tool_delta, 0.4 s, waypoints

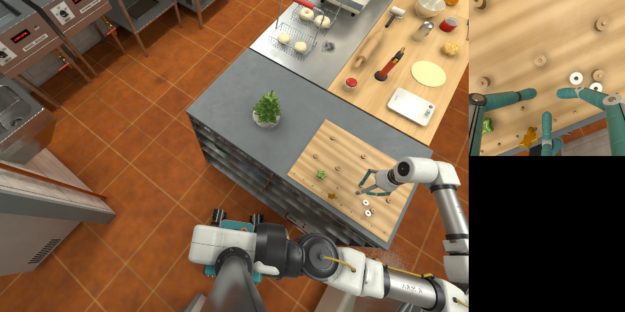R 563 932 201, 0 100 0, -5 0 -100, 35, tips 0 -24 200, 21 12 199, -21 12 200. Base. Camera 1024, -1 93 36, 100 1 0

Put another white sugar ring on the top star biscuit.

R546544538500500494501t500500500i500500500m500500500 B500500500
